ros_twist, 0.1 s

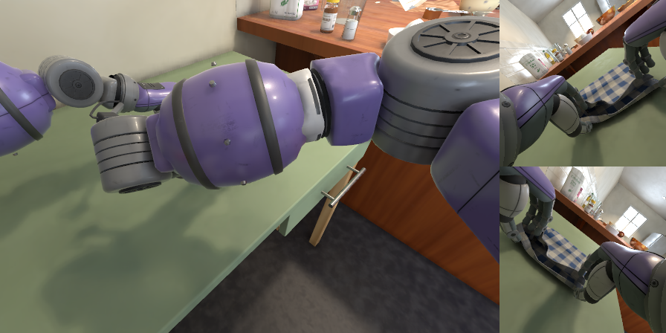R 514 76 831, 27 -17 -95, 81 -50 32, 26, tips 15 26 124, 21 67 125, 4 67 125, -12 68 122. L 611 185 841, 22 -22 -95, -69 65 -31, 25, tips 15 -26 124, 21 -67 125, 4 -67 125, -13 -68 122. Base. Head 6 46. Camera 208 8 1146, 69 7 -72, 10 -100 0

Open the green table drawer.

right_twist: {linear: {x: -0.001, y: 0.003, z: 0.049}, angular: {x: 0.10, y: 0.11, z: 0.00}}
right_gripper: {position: 0.027}
right_thumb: {thumb_x: -0.002, thumb_y: -0.015, thumb_z: -0.001}
right_index: {index_x: 0.001, index_y: 0.017, index_z: 0.000}
right_middle: {middle_x: 0.000, middle_y: 0.017, middle_z: 0.000}
right_ring: {ring_x: 0.000, ring_y: 0.016, ring_z: 0.001}
left_twist: {linear: {x: 0.000, y: 0.003, z: 0.047}, angular: {x: 0.09, y: 0.02, z: 0.00}}
left_gripper: {position: 0.027}
left_thumb: {thumb_x: -0.002, thumb_y: 0.010, thumb_z: -0.001}
left_index: {index_x: 0.001, index_y: -0.028, index_z: 0.000}
left_middle: {middle_x: 0.000, middle_y: -0.010, middle_z: 0.000}
left_ring: {ring_x: 0.000, ring_y: -0.009, ring_z: 0.000}
cmd_vel: {linear: {x: 0.000, y: 0.000}, angular: {z: 0.00}}
head: {pan: 0.00, tilt: 0.00}
